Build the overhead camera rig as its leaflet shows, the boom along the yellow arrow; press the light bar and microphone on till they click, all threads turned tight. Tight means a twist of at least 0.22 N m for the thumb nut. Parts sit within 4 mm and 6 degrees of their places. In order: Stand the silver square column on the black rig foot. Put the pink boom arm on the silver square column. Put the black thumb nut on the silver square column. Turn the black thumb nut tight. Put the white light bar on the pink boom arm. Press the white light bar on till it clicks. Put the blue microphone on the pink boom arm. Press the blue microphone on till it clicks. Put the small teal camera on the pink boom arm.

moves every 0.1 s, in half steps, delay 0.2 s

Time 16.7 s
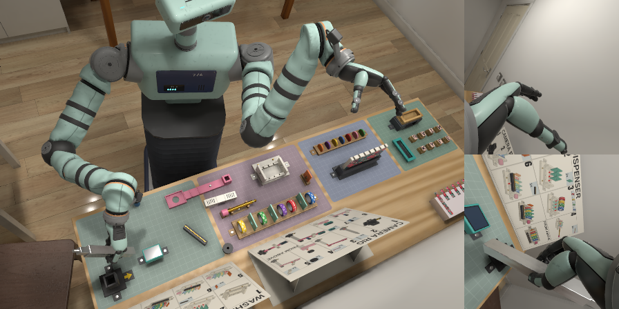C559 R448748306449583477542501409020t513522604i517554605m503554605e404735376 L591627355507513401400503493080t513510603i518411604m503411605e544691380

R502478471485500534500
R500482471484500532500
R501490473486498530500
R501502477487498527500
R499518486492500518500
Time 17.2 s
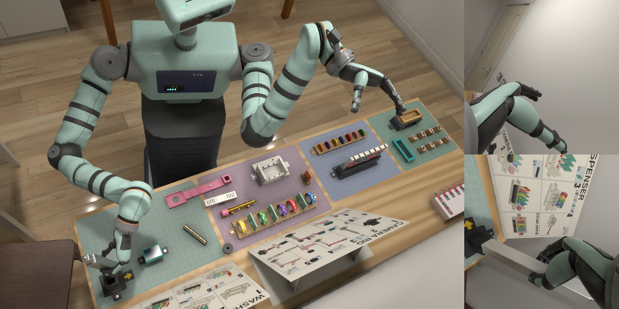C559 R448743297427559467541500409020t512522604i518554605m503554605e410731372 L592627355507513401400503493080t513510603i518411604m503411605e544691380

R500528492494500509500
R502520498
hold
hold
hold
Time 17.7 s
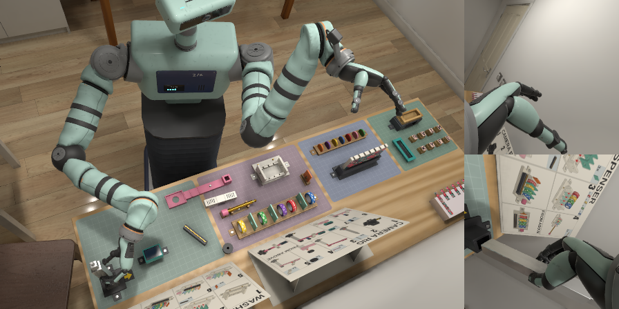C559 R448748294421550464541500409020t512522604i518554605m503554605e412732372 L591627355507513401400503493080t513510603i518411604m503411605e543691380

R501498504
R501502504498498500500
R501506504
R501506504498498498500
R501506504
